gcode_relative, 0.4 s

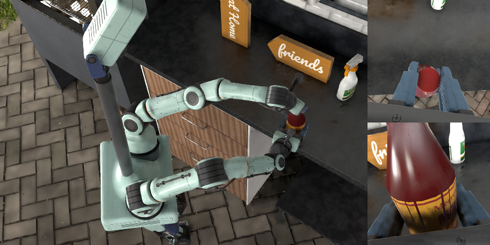R 591 43 78, 60 78 -18, 79 -61 -1, 69. L 587 35 205, 49 33 -81, 57 -82 0, 32. Camera 198 -896 1564, -2 57 -82, 99 -11 -11

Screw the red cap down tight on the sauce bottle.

T1 G91 G1 X0.0 Y-0.2 Z0.0 A0.0 B0.0 C0.0 S58.0
T2 G91 G1 X-0.3 Y-1.1 Z-0.2 A0.1 B0.1 C-21.4 S17.9
